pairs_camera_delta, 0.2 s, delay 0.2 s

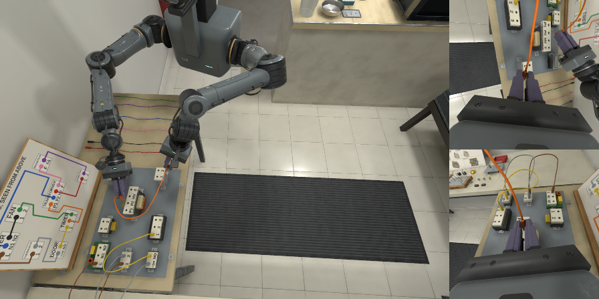R -400 176 850, 13 99 9, -99 13 -6, 10. L -206 58 815, -42 59 68, -88 -43 -17, 10. Base. Camera 986, -1 -44 -90

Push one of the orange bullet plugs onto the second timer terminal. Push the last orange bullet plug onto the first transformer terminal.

R: position x=+5 y=+38 z=-4 rotation rx=-0.2 ry=+0.0 rz=+0.1 grip=-10 | L: position x=+0 y=+0 z=+0 rotation rx=+0.0 ry=+0.0 rz=+0.0 grip=-10 | base forward=+0 left=+0 turn_left=+0.0
